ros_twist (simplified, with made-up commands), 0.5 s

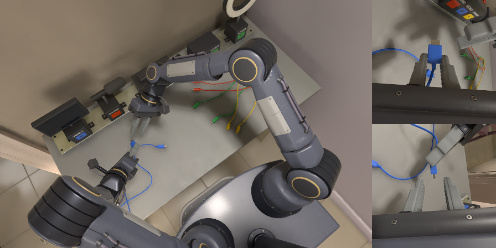R 505 122 142, -25 71 -66, 12 70 70, 30. L 465 167 106, 54 -65 -54, -12 -69 72, 19. Base. Camera 155 119 954, 31 -17 -94, -57 -82 -4

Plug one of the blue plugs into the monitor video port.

right_twist: {linear: {x: 0.012, y: -0.029, z: 0.026}, angular: {x: 0.00, y: 0.00, z: 0.00}}
right_gripper: {position: 0.030}
left_twist: {linear: {x: 0.068, y: 0.088, z: -0.021}, angular: {x: 0.47, y: -0.03, z: 0.11}}
left_gripper: {position: 0.000}
cmd_vel: {linear: {x: 0.000, y: 0.000}, angular: {z: 0.000}}
